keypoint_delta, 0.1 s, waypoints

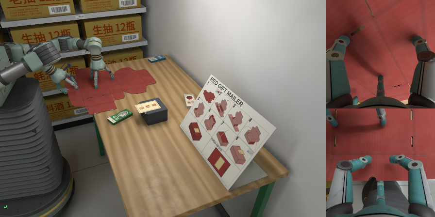R -530 790 1327, 53 82 23, -3 28 -96, 52, tips 0 -32 147, 28 16 146, -34 19 147. L -400 814 1455, 0 100 0, 91 0 41, 142, tips 0 82 146, 71 -41 146, -72 -41 146. Base. Camera 828, 0 58 82, 100 0 0

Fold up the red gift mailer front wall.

R527460510499515447502486548t500521492i475486488m531482486 L496517500492501497508501503t500499501i494498502m506500502 B500500500
